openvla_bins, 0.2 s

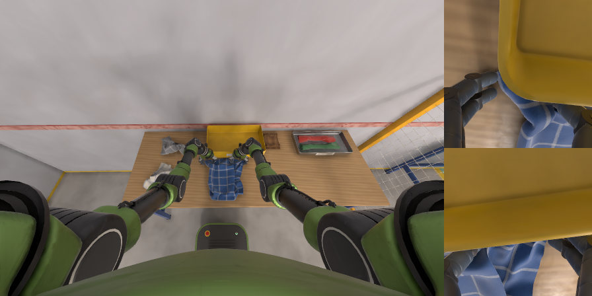R 117 100 1068, 2 52 85, 100 2 -3, 77, tips 0 -48 145, 12 46 146, -12 45 147. L -100 100 1068, -1 52 85, 100 -2 3, 55, tips 0 39 145, 12 -33 147, -12 -34 147. Base. Head 0 58. Camera 978, 0 -53 -85

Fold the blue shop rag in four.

130 128 128 128 128 128 186 128 124 128 128 133 128 128 131 128 127 128 128 128 128 128 122 128 128 128 128 127 128 128 127 128 128 128 128 128 128
